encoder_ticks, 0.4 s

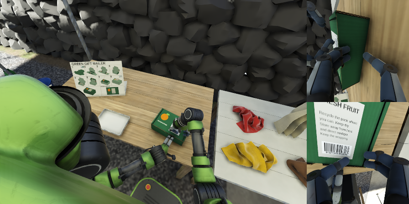R joints -33 18 86 27 -97 109, 486 70 894, 6 -20 -98, 32 -92 21, 31, tips 0 -28 133, 12 21 131, -12 20 131. L joints -30 -26 114 -11 -70 32, 419 117 845, 87 -1 -50, -50 1 -87, 31, tips 0 21 145, 12 -27 149, -12 -26 148. Torso joints 682. Base. Head 32 52. Camera 96 41 1681, 52 33 -79, 53 -85 0
1671,2257,3026,2358,947,3290,31,0,-28,133,12,21,131,-12,20,131,1706,1747,3343,1928,1252,2407,31,0,21,145,12,-27,149,-12,-26,148,682,0,0,2048,2413,2641

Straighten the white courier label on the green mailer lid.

1680,2287,2980,2354,968,3269,25,0,-22,130,12,21,131,-12,20,131,1707,1748,3342,1929,1253,2407,26,0,21,145,12,-24,147,-12,-20,147,682,0,0,2048,2411,2641
